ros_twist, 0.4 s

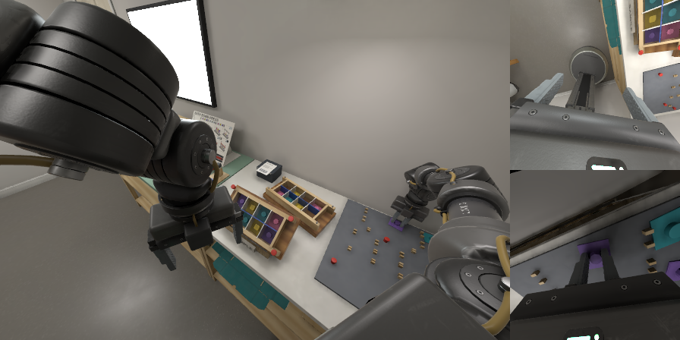R 300 -826 885, 0 0 -100, -94 -34 0, 24. L 315 -19 1239, 0 0 -100, 0 -100 0, 110. Base. Camera 129 -35 1544, 73 -32 -60, -40 -91 0

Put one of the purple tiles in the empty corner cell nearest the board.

right_twist: {linear: {x: 0.001, y: 0.002, z: 0.024}, angular: {x: 0.00, y: 0.00, z: 0.01}}
right_gripper: {position: 0.000}
left_twist: {linear: {x: 0.000, y: 0.000, z: 0.000}, angular: {x: 0.00, y: 0.00, z: 0.00}}
left_gripper: {position: 0.110}
cmd_vel: {linear: {x: 0.000, y: 0.000}, angular: {z: 0.000}}
